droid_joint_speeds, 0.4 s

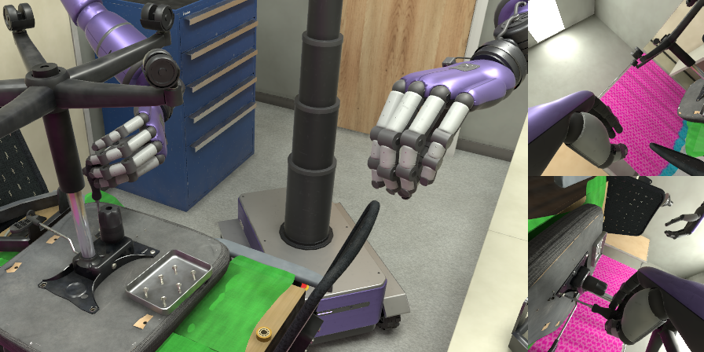R joints -36 53 -23 114 -71 -69 44, 436 -720 905, 40 -89 -21, 92 39 10, 26, tips 25 55 217, 36 106 219, 7 109 219, -22 104 212, -48 107 191. L joints 75 1 -89 47 -43 21 105, 952 -255 1123, 31 -45 -83, -19 83 -52, 30, tips 26 -54 218, 37 -110 219, 7 -110 219, -22 -111 213, -48 -115 191. Torso joints 688. Camera 1647 -705 1605, -81 26 -52, 29 96 2

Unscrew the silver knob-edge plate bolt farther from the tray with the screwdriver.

[-0.28, 0.49, -0.06, -0.14, -0.52, 0.21, 0.74, 0.93, 0.000, 0.000, 0.000, 0.000, 0.000, 0.000, 0.000, 0.000, 0.000, 0.000, 0.000, 0.000, 0.000, 0.000, 0.000, 0.00, 0.00, 0.00, 0.00, 0.00, 0.00, 0.00, 0.82, 0.000, 0.000, 0.000, 0.000, 0.000, 0.000, 0.000, 0.000, 0.000, 0.000, 0.000, 0.000, 0.000, 0.000, 0.000, 0.001]
